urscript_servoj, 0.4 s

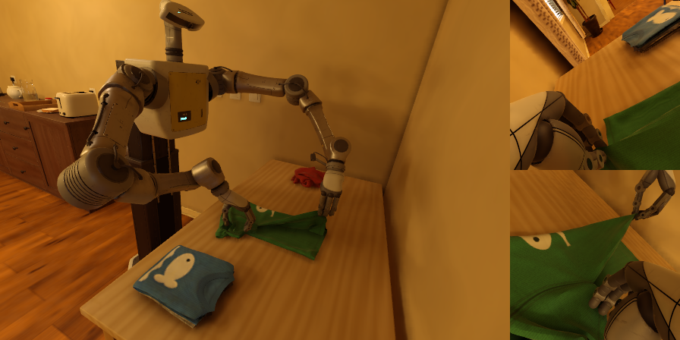R joints 46 56 -97 132 1 -66 89, 439 -134 789, -2 0 -100, 93 37 -2, 56, tips 13 15 134, 25 87 135, 7 87 135, -11 88 131. L joints 91 27 -129 62 8 31 85, 717 -3 869, 0 -2 -100, -17 99 -2, 0, tips 19 -50 131, 25 -64 136, 7 -59 134, -11 -56 131. Torso joints 743. Base. Camera 777 -768 1313, -37 84 -39, 90 43 8
servoj([0.7984, 0.9831, -1.6944, 2.3075, 0.0186, -1.1501, 1.5517]) # right
rq_move(117) # right
set_thumb([0.013, 0.015, 0.134]) # right
set_index([0.025, 0.087, 0.135]) # right
set_middle([0.007, 0.087, 0.135]) # right
set_ring([-0.011, 0.088, 0.131]) # right
servoj([1.5823, 0.4791, -2.2538, 1.0755, 0.1458, 0.5471, 1.4773]) # left
rq_move(255) # left
set_thumb([0.019, -0.050, 0.131]) # left
set_index([0.025, -0.064, 0.136]) # left
set_middle([0.007, -0.059, 0.134]) # left
set_ring([-0.011, -0.056, 0.131]) # left
set_torso([0.743])
set_base([0.000, 0.000, 0.0000])

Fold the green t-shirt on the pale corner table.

servoj([0.7853, 0.9763, -1.6945, 2.2880, 0.0049, -1.1392, 1.5515]) # right
rq_move(113) # right
set_index([0.025, 0.087, 0.136]) # right
set_ring([-0.011, 0.087, 0.131]) # right
set_thumb([0.021, -0.070, 0.121]) # left
set_index([0.022, -0.045, 0.129]) # left
set_middle([0.006, -0.053, 0.131]) # left
set_base([0.000, 0.000, 0.0002])
